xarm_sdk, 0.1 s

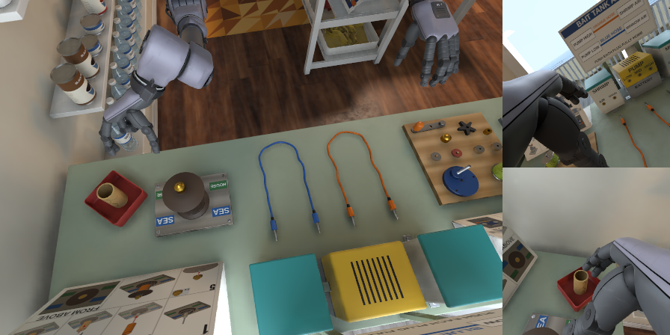R 447 -397 240, 49 -10 -87, -21 -98 0, 80, tips 15 -1 124, 25 94 126, 5 94 126, -11 40 66, -27 38 59. L 395 265 267, 38 -9 -92, -92 -2 -38, 96, tips 15 12 123, 26 -105 124, 5 -106 125, -16 -106 122, -40 -102 103. Base. Camera 779 -176 740, -42 5 -91, 19 98 -4
right.set_servo_cartesian([446.9, -396.9, 240.5, -180.0, -29.7, -12.0])
right.set_gripper_position(705)
right.move_thumb(14.6, -0.7, 124.5)
right.move_index(24.8, 93.7, 125.6)
right.move_middle(5.0, 94.1, 125.6)
right.move_ring(-11.3, 39.8, 66.3)
right.move_little(-27.1, 38.0, 59.1)
left.set_servo_cartesian([394.9, 264.8, 267.1, -157.4, -5.4, -91.2])
left.set_gripper_position(850)
left.move_thumb(15.0, 12.0, 123.1)
left.move_index(25.9, -105.4, 124.4)
left.move_middle(5.0, -106.2, 125.3)
left.move_ring(-16.1, -106.3, 121.7)
left.move_little(-39.7, -102.0, 103.2)
base.move(0.0, 0.0, 0.0)

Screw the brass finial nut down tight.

finish()
